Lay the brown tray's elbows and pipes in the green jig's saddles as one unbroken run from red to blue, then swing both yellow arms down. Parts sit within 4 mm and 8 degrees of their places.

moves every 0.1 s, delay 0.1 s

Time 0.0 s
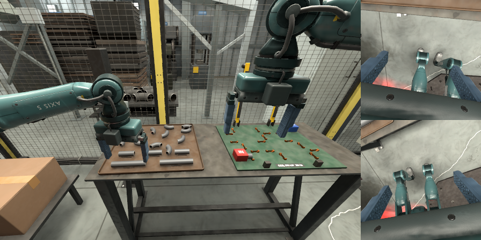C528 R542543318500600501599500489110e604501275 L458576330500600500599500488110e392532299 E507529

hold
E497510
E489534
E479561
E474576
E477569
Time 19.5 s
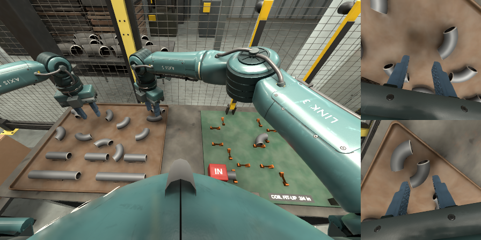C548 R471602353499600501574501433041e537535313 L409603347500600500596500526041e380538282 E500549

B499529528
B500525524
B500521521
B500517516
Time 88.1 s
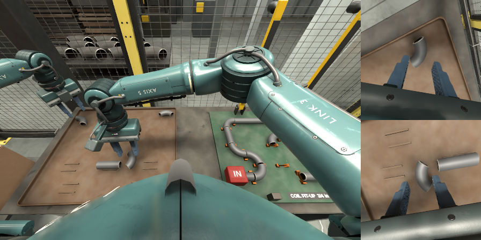C548 R456604305501599483400499493041e530535312 L390604352499600500562501578041e377540280 E500549

R499530499 L498530499
R500523500 L499522500
R500513500 L500512500
hold
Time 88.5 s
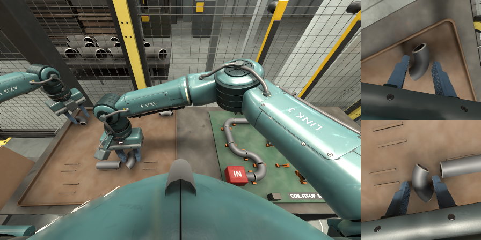C548 R456613305501599483400500493041e529540311 L390614352499600500561500579041e377543280 E500549

hold
hold
R500500500499500501460 L500500500500500500460
hold
R500500500500500500500
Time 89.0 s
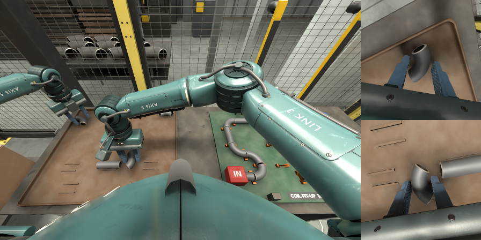C548 R456614305500598482400499493029e530541311 L390614352499600500561500579030e377544280 E500549

hold
hold
hold
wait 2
R500482500 L500483500
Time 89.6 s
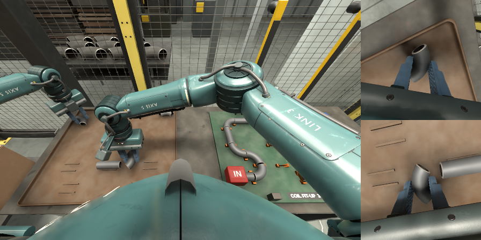C548 R456614305500599483400499493028e529541311 L390614352499600500561500579028e377544280 E500549

R503466500500499500500 L504466498500498500500
R518463502500492500500 L520462492500489500500
R536471505499485500500 L539471485499479500500
R547480508499481500500 L550481482499474500500
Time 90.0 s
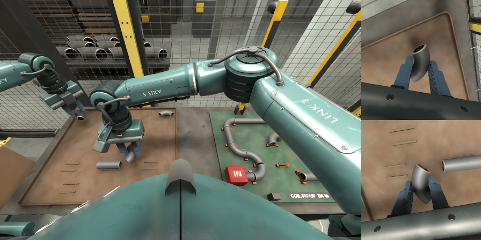C548 R463600306502599483402499482028e537533314 L398601349499600500549500587028e376540278 E500549

R551487508500480499500 L554488480499473500500
R552493508500480499500 L555493479499474500500e503496506
R553495509499481499500 L556495479500473499500e506497510
R553495509499481499500 L555496479500473499500e508498513
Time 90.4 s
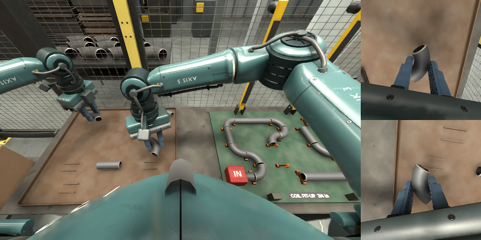C548 R482597309506599485409499458028e551530316 L418598341499600500517500598028e377539279 E500549

R552495508500480500500 L555496478500473500500
R552496508500480500500 L555496479499473500500
R552497508499481499500 L556497479499473500500
R552498509499481499500 L556498479500473500500
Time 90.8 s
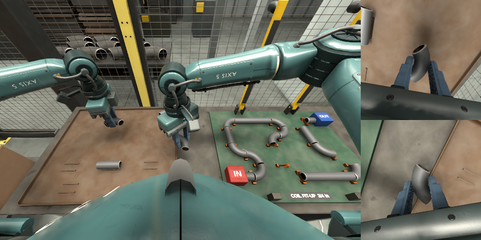C548 R507595313511599487427499432028e575527314 L444596332499600500474500597028e383538289 E500549

R552498508500481500500 L555498479500473500500
R552498508500481500500 L555498479500472499500e531500529
R551499508500481500500 L555499479500472500500e535497530
R551500509500480499500 L555500479500473500500
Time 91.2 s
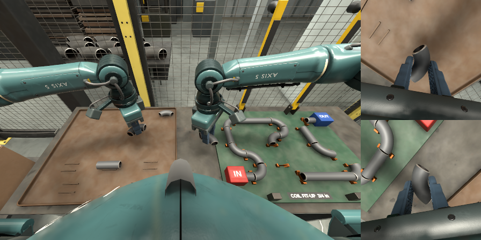C548 R526594317514599491445500416028e589527309 L464595324500600500443500582028e392539298 E500549

R552501509500480500500e541499474 L555500479500473500500
R551500509500481500500 L555500480500473500500
R551501509500481500500 L555502479500472500500
R551503509500480500500 L555503478500473499500
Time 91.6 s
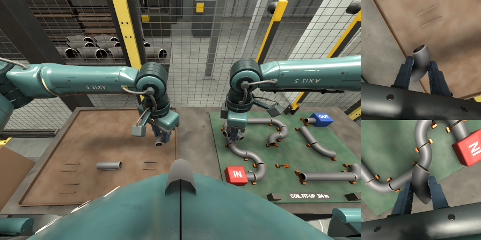C548 R548595321516599495471500404028e607527299 L487596316499600500416500554028e411538310 E500549

R550503509500480500500 L555503479501473499500
R551503509500480500500 L556503479501473500500
R551504509500481500500 L555503479500473500500
R550504509500481500500 L554504479500473500500
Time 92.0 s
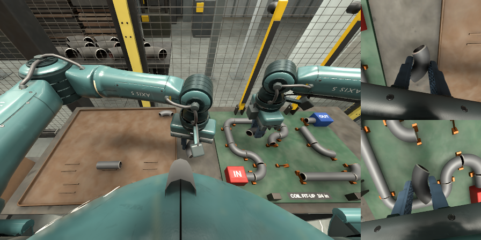C548 R569596325516599500499500400028e620530284 L510597307499600500402499519028e434540317 E500549

R550504509500480500500 L555504479500473499500
R550505509501480500500e515503468 L554505479500473499500
R550505509501481500500 L554505479500473500500
R543504508500483500500 L548504482501476500500
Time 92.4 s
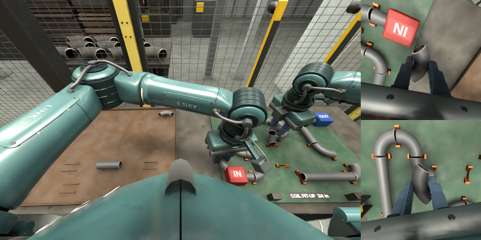C548 R591598328516599505527501404028e629532270 L533599298500600499402500479028e458542315 E500549

R535503506500486500500 L538503485501481500500
R520502504500492499500 L521502492500489499500
hold
hold
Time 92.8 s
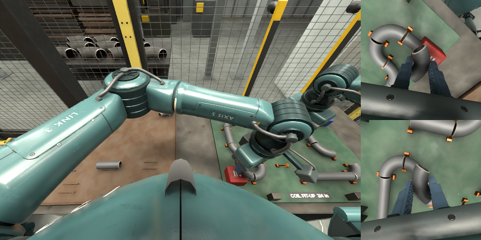C548 R603599331515599508542501409028e632534262 L547600293500600500409500458028e475544310 E500549

R499499500500500500500
hold
hold
B499497502
B498493505
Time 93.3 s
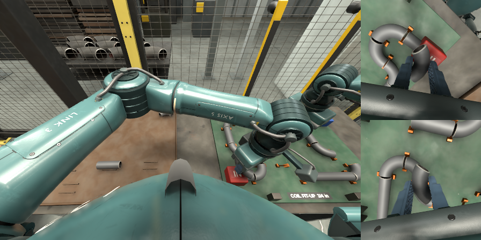C548 R603599331515599508542501409028e632534262 L547600293500600500409500458028e474544310 E500549

B496489508
B495485511
B493480514
B492476518
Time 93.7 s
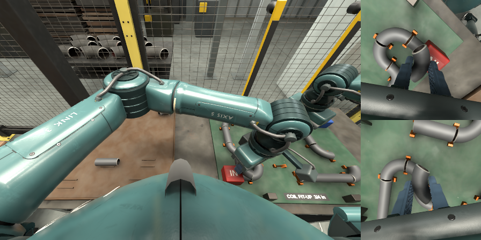C548 R603599331515599508542501409028e631534261 L547600293500600500409500458028e474544311 E500549

B491472520
B490469523
B489466525
B488464526
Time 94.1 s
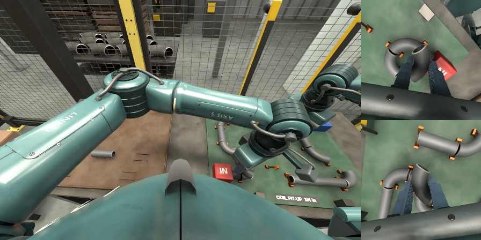C548 R603599331515599508542500409028e631534261 L547600293500600500409500458028e473544311 E500549

B488463527
B488462528
B487461529
B487460529
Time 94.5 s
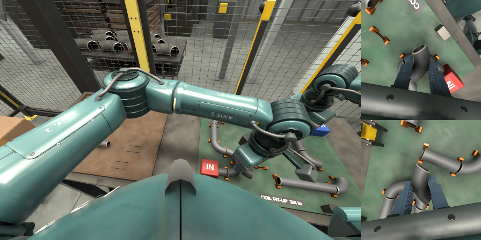C548 R603599331515599508542500409028e630534261 L547600293500600500409500458028e473544311 E500549

B487461528
B488462528
B489464526
B489467525
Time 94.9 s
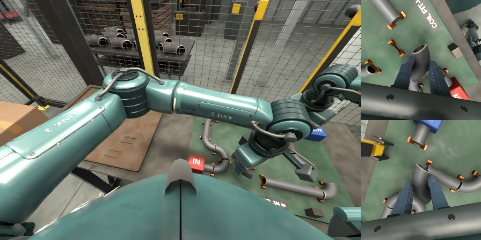C548 R603599331515599508542501409028e630534261 L547600293500600500409500458028e473544311 E500549

B490469523
B491473520
B492476517
R500500500 B493480515
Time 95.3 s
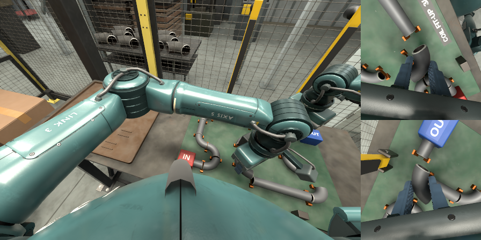C548 R603599331515599508542501409028e631534261 L547600293500600500409500458028e473544311 E500549

B494484512
B496488509
B498493505
hold
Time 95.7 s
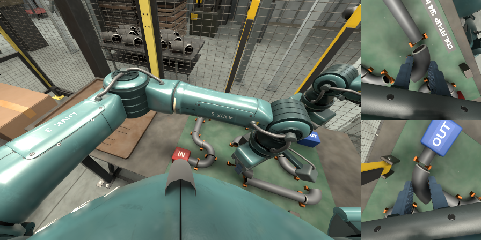C548 R603599331515599508542501409028e631534262 L547600293500600500409500458028e474544311 E500549

hold
hold
hold
R499514500500499500500 L499514501
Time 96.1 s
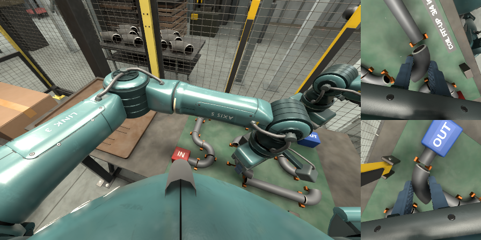C548 R603599331515599508542501409028e632534262 L547600293500600500409500458028e474544310 E500549

R498527501500498500500 L498526502500501500500
R499528501 L499527502
R499520500500499501500 L500519501
R499512499 L500512499
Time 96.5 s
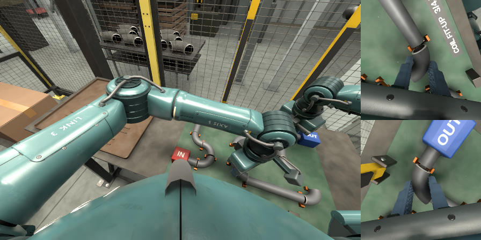C548 R602609331515599508544500410028e631536264 L546610294500600500409500459028e474548310 E500549

R500507500 L500508499
R500503501
hold
hold
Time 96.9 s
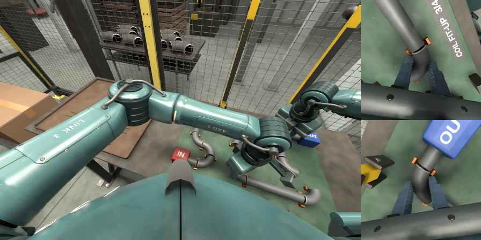C548 R602612331514599508544501410028e631536264 L546612294500600500409500459028e474549310 E500549

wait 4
L499500500
hold
hold
hold
R500500500500500500513 L500500500500500500513
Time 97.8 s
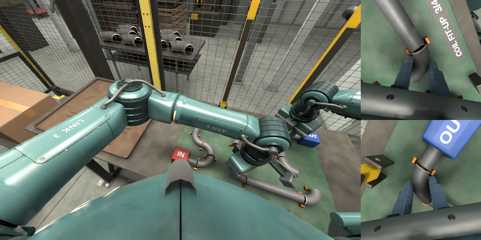C548 R602612331514599508544501410028e631536264 L546612294500600500409500459028e474549310 E500549

hold
hold
hold
R500491499 L500491500
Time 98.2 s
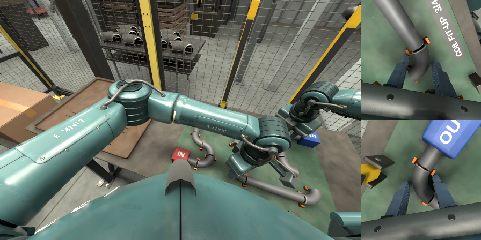C548 R602612331514599508544501410041e631536264 L546612294500600500409500459041e474549310 E500549

R500476500 L500476500
R488470502500502500500 L489470505500497500500
R466476506499507501500 L469476513500492500500
R448485509498511502500e485489536 L454485522500488500500
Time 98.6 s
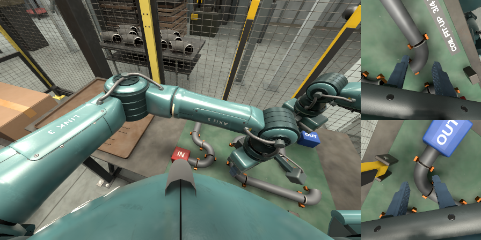C548 R601604331514599508543501410041e631535264 L544605294500600500409500458041e472546311 E500549

R442490510499513502500 L449489524500487500500
R443492510499512502500 L449492523500487501500
R443494510499512503500 L449494523500487501500
R443495513499512503500 L448496524500487500500
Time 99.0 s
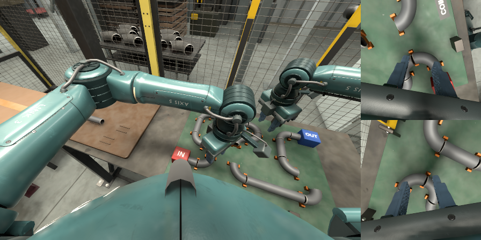C548 R578598335512599504527500404041e624531280 L524599303500600500418501442041e451542317 E500549

R443496515500512502500 L448497524500487500500
R444498519500512502500e461496539 L448498523500487501500
R445499522500513503500e460497535 L448499523500487501500
R448501526500513503500e457499532 L449501523499487501500
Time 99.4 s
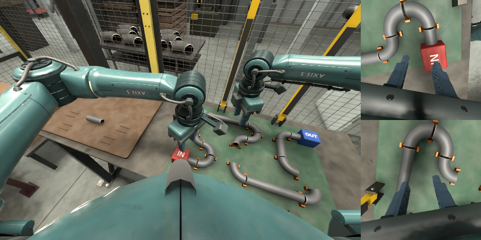C548 R554597341509600501510500401041e609530297 L503597313500600501431501428041e428541316 E500549

R449503529501512503500e455504529 L449503524499487500500
R451505533501512503500 L449505524500487500500
R454506537501512503500 L448506523500487500500
R461506543501512503500 L449507523500487501500
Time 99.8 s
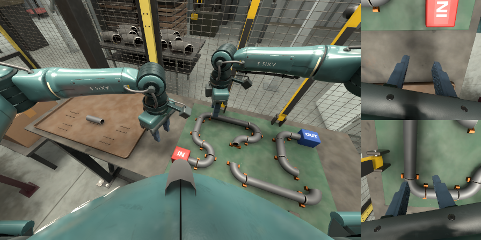C548 R532598353505600499492499400041e590531309 L481598323500600500446500416041e408541309 E500549

R471507547502511503500 L450507523500488501500
R482507546502510502500 L456507520500489501500
R493505539502508502500 L466505515500491500500
R500503526501505501500 L479504510501494500500
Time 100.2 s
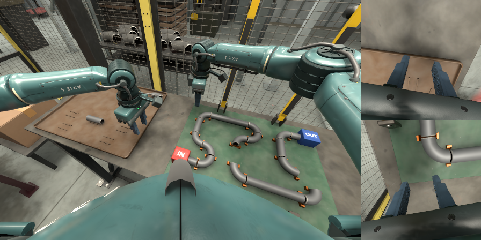C548 R518601371501600499475499403041e569536316 L460601332500600500462500408041e394542299 E500549

R503501513 L490501505
R502501504501500500500
hold
L501500500
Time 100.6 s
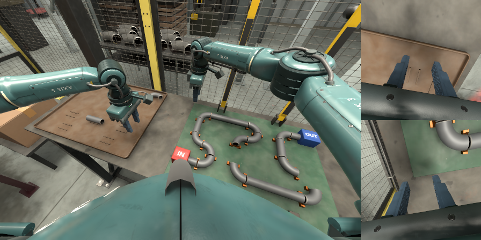C548 R518601377500600499471499404041e562538317 L455602334500600501467501406041e391543297 E500549

hold
hold
L501501500
hold
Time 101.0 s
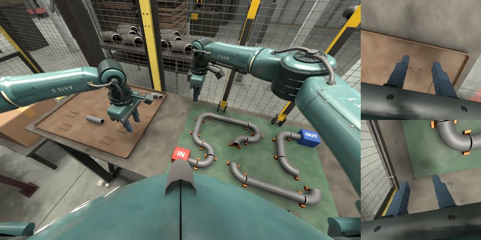C548 R518602377500600500471500404041e563538317 L455602334500600501467501406041e391543297 E500549

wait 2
B500501500
B502505500
B504510500
B506516500
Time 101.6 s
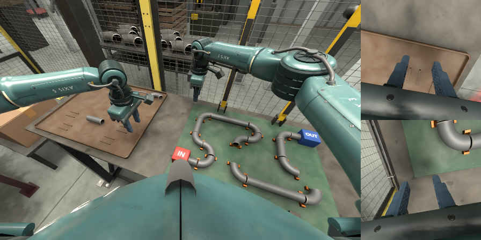C548 R518601378500600500471500404041e562538317 L455602334500600501467501406041e390543297 E500549

B508522500
B510527500
B511530500
B512533500
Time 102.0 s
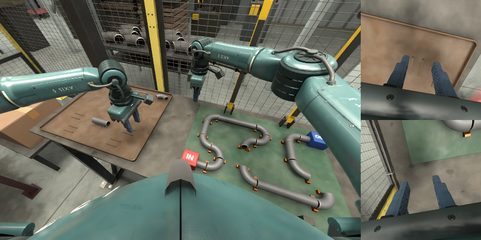C548 R519602377500600500471500404041e561538317 L455602334500600501467501406041e389543297 E500549

B513536500
B514537500
B514538500
B514537500
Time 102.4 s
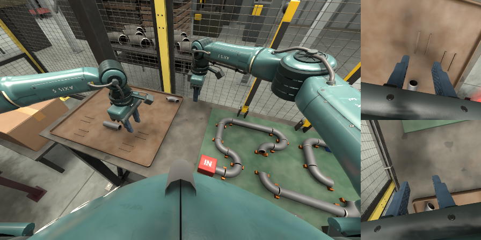C548 R519602377500600500471500404041e561538317 L455602334500600501467501406041e389543298 E500549

B513535500
B512533500
B511531500
B510526500
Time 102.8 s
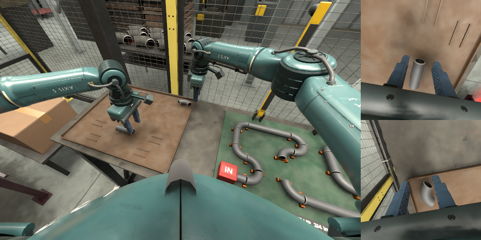C548 R518602377500600500471500404041e563538317 L455602334500600501467501406041e391543297 E500549

B508522500
B506517500
B504511500
B502505500
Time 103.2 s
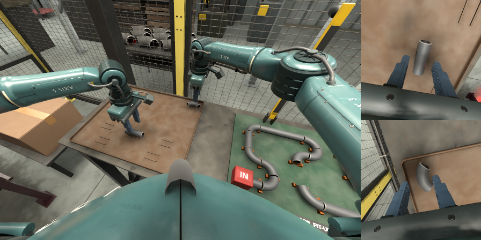C548 R519602377500600500471500404041e563538317 L455602334500600501467501406041e391543297 E500549

hold
hold
hold
hold
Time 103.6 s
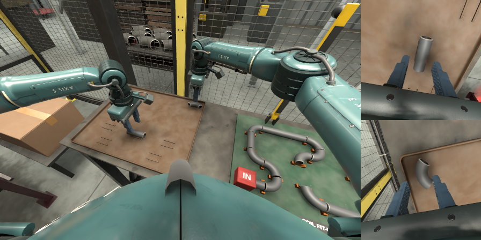C548 R518602377500600500471500404041e563538317 L455602334500600501467501406041e391543297 E500549

R498514499 L498514499
R497527498500501500500 L497527498499499500500
R497531498 L497531498
R499523500 L499524499
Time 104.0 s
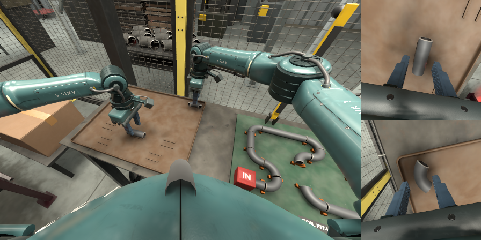C548 R518607377500600500470500404041e562541317 L454608334500600500467500406041e391545297 E500549

R500512500 L500513499
hold
R500500500
hold
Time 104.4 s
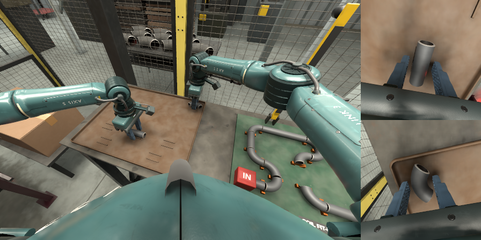C548 R518613377500600500470500405041e561544316 L454614334500600500467500405041e391548296 E500549

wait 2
R500500500500500501460 L500500500500500500460
hold
R500500500
hold
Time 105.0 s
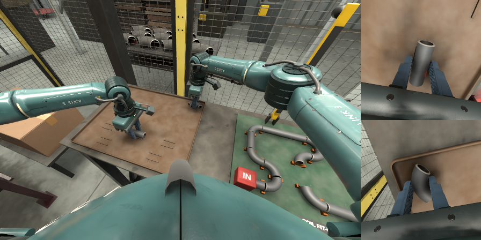C548 R518613377499600500470500405029e561544316 L454614334500600500467500405027e391548296 E500549

hold
hold
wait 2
R500482500 L500483500
R502466498 L503466499500502500500
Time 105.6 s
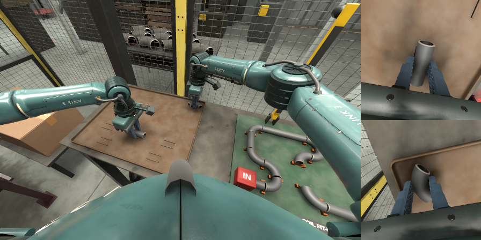C548 R518613377499600500470499405028e561544316 L454614333500600500467499405026e391548296 E500549

R516460487501503500500 L517461497501509500500
R530469474500505499500 L533470493500518500500
R541479467499507500500 L544480491500522500500
R543487463499507500500 L548486490500523500500e533493524
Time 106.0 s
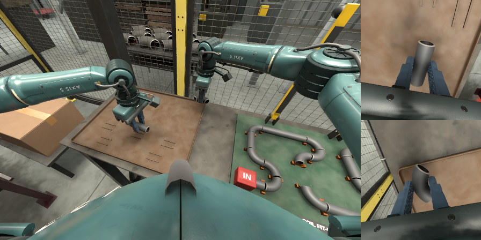C548 R528598368499600501464501407028e580534313 L466599331500600500448500414026e397543302 E500549

R544493461499507500500 L549492490500523500500e538495524
R544496461499506500500 L550495490500523500500e540498522
R545499462499506500500 L550498489500522499500e540498519
R545500461499507500500 L550500489500522499500e544499517
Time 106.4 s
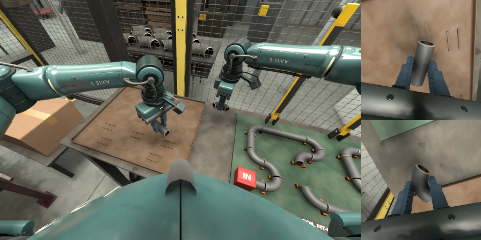C548 R544595354499600501457501410028e598531305 L484597328500600500426500433026e410542309 E500549

R544503461499507500500 L549502489500522500500
R545505461499507500500 L550504489500523500500
R545507462499506499500 L549505490500523499500
R543507463499506499500 L548506490500522499500
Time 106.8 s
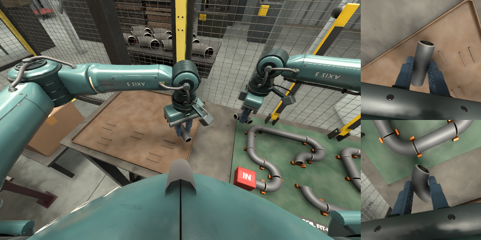C548 R563597339500600501448501414028e616532290 L505598324500600500408500461026e429542316 E500549

R533506471499505500500 L538505492500517499500
R523505480499504500500 L526504494500512500500
R512503489 L513501498500506499500
R504501496 L505500499
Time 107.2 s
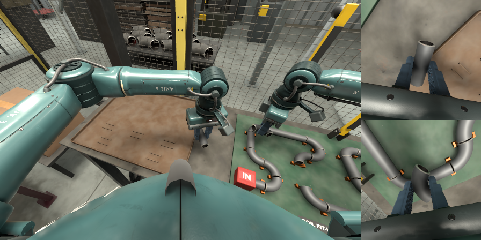C548 R576599328500600500443500418028e627534273 L519600321500600500401500483026e445543317 E500549

hold
L499500500501500500500
hold
hold
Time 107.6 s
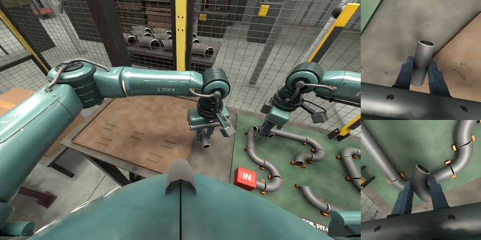C548 R576599328500600500443500418028e627534273 L519600321501600500401501483026e445543317 E500549

B500499499
B500496493
B501491480
B501484465
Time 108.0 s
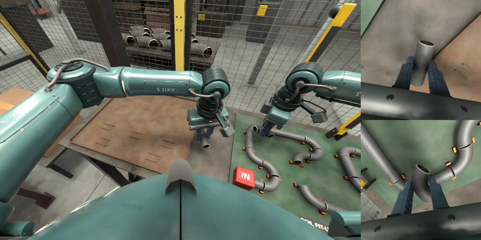C548 R576599328501600500443501418028e628534273 L520600321501600500401501483026e445543317 E500549

B501477451
B501471441
B501467432
B501465426
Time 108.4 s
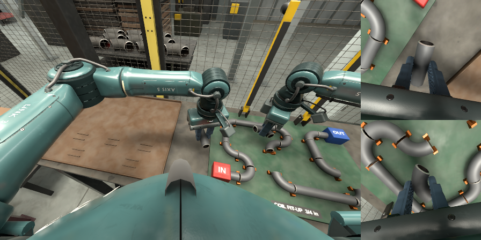C548 R576599328501600500443501418028e625534276 L520600321501600500401501483026e441543315 E500549

B500465425
B500465427
L500499500 B500467431
B501471438
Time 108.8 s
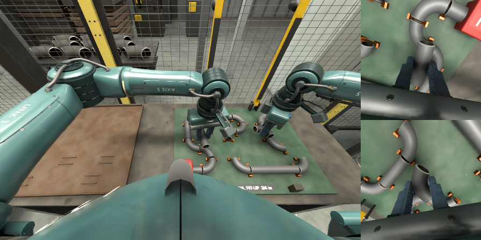C548 R576599328500600500443500418028e627534273 L519600321500600500401500483026e445543317 E500549

B501477450
B501482462
B501489476
hold
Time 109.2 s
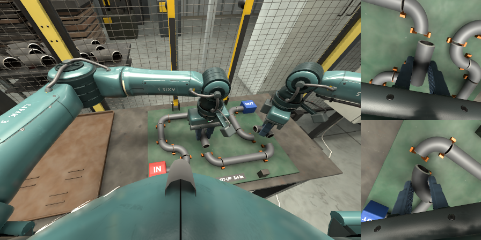C548 R576599328500600500443500418028e627534273 L519600321500600500401500483026e445543317 E500549

hold
R499501500 L499502500 B500500500
R500514501 L499514501
R500526502500499501500 L499527502
